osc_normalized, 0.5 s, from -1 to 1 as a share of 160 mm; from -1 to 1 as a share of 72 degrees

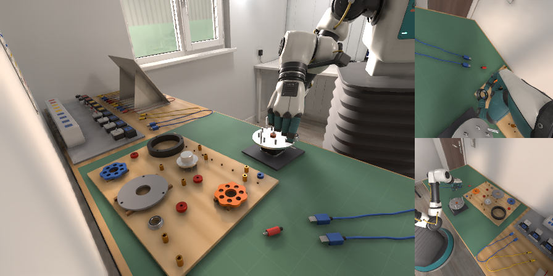R 453 -299 115, -2 0 -100, 100 -2 -2, 12, tips 17 27 107, 18 65 108, 6 45 65, -10 42 58, -22 41 52. Base. Camera 948 -286 387, -79 -38 -48, -39 92 -9

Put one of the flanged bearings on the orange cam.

[-0.054, -0.012, 0.020, 0.002, -0.011, 0.000, 1.00, 0.000, 0.000, 0.000, 0.000, 0.000, 0.000, 0.000, 0.000, 0.000, 0.000, 0.000, 0.000, 0.000, 0.000, 0.000, -0.421, -0.050, -0.092]
